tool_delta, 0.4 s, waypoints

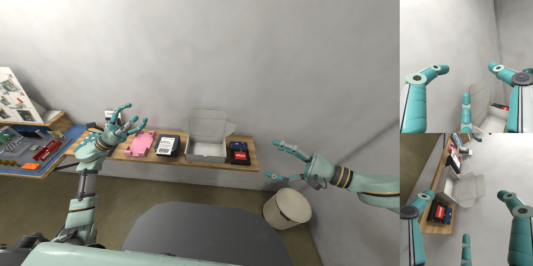R 278 406 277, -74 27 62, 34 -64 69, 129, tips 0 -73 147, 62 36 147, -62 36 147. L -251 327 414, 74 -47 48, 33 -37 -87, 80, tips 0 54 147, 39 -23 147, -39 -23 147. Base. Head 6 46. Camera 644, 0 72 69, 100 0 0

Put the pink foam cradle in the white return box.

R489502519506489459505t500498500i503502499m497502499 L510475490516525476479t500483500i493504500m507504500 B500500500 E499500
